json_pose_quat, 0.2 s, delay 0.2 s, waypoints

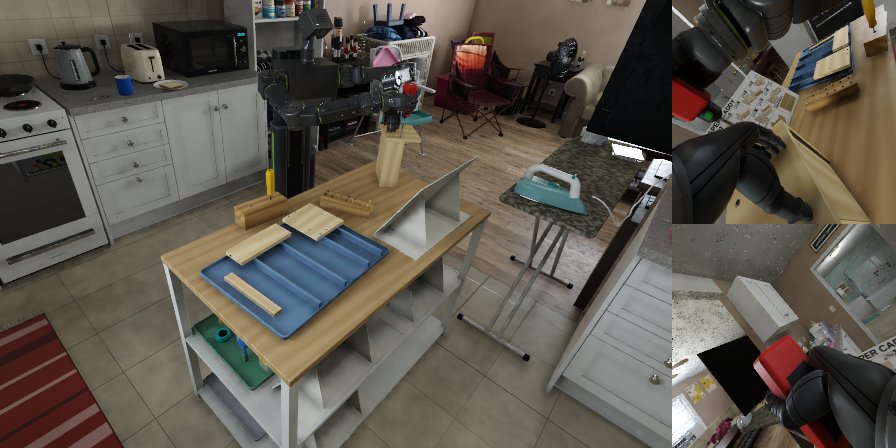R 606 186 1207, -19 98 -2, 96 19 20, 3, tips 21 28 101, 15 49 97, 4 38 94, -11 40 97, -25 52 92. L 504 161 1047, 0 1 -100, -90 44 0, 70, tips 12 2 104, 17 -80 105, 3 -81 105, -11 -81 102, -24 -82 89. Base. Camera 1744 -946 1646, -67 47 -57, 53 84 7
{"right": {"position": [0.606, 0.186, 1.207], "rotation": [0.492, -0.395, -0.596, -0.497], "gripper": 0.003, "thumb": [0.021, 0.028, 0.101], "index": [0.015, 0.049, 0.097], "middle": [0.004, 0.038, 0.094], "ring": [-0.011, 0.040, 0.097], "little": [-0.025, 0.052, 0.092]}, "left": {"position": [0.504, 0.161, 1.047], "rotation": [0.003, -0.529, 0.848, 0.002], "gripper": 0.070, "thumb": [0.012, 0.002, 0.104], "index": [0.017, -0.080, 0.105], "middle": [0.003, -0.081, 0.105], "ring": [-0.011, -0.081, 0.102], "little": [-0.024, -0.082, 0.089]}, "base": [0.000, 0.000, 0.000]}

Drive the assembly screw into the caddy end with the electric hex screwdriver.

{"right": {"position": [0.604, 0.186, 1.207], "rotation": [0.493, -0.392, -0.594, -0.500], "gripper": 0.000, "thumb": [0.017, 0.054, 0.090], "index": [0.017, 0.034, 0.091], "middle": [0.007, 0.030, 0.088], "ring": [-0.009, 0.032, 0.093], "little": [-0.022, 0.048, 0.091]}, "left": {"position": [0.504, 0.162, 1.035], "rotation": [0.001, -0.532, 0.847, 0.004], "thumb": [0.013, 0.003, 0.104], "ring": [-0.011, -0.082, 0.102], "little": [-0.024, -0.081, 0.089]}, "base": [0.000, -0.001, -0.001]}
